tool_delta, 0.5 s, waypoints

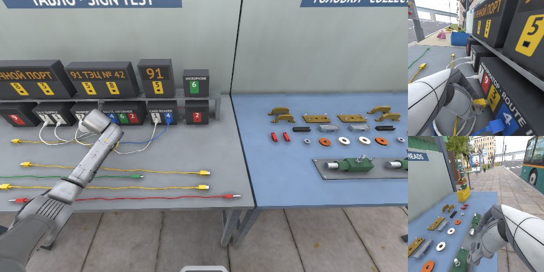R 638 388 313, 0 77 64, 100 0 0, 14, tips 16 29 122, 18 73 123, 7 47 80, -11 43 71. L -519 566 622, -1 75 66, 100 -2 5, 3, tips 16 -37 135, 17 -65 135, 7 -49 67, -11 -47 60. Base. Head 0 46. Camera 1435, 0 72 69, 100 0 0

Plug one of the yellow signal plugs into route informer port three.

R500500500500500500499t500500500i500500500m500500500r500500500 L506500507504502501497t503484495i503517494m500500501r500501500 B500500500
